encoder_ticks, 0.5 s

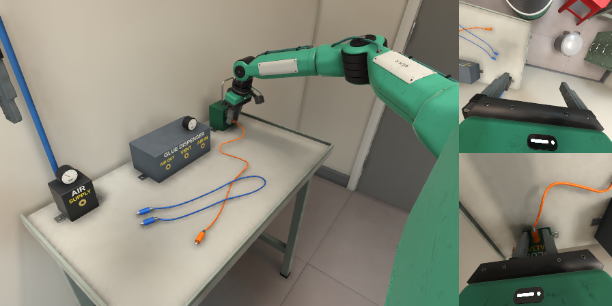R joints 95 54 -117 55 106 -59 2, 731 -599 47, 24 -1 -97, 7 100 0, 30. L joints 128 33 -106 89 -59 97 -127, 584 170 391, 0 0 -100, 0 100 0, 110. Torso joints 557. Base. Camera 202 221 544, 46 -69 -56, -83 -56 3
3134,2661,718,2671,3252,1373,2068,30,3505,2425,847,3056,1376,3153,603,110,557,0,0,2048

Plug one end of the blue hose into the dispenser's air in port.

3193,2720,719,2827,3194,1349,2105,30,3505,2426,847,3056,1376,3153,603,110,557,0,0,2048
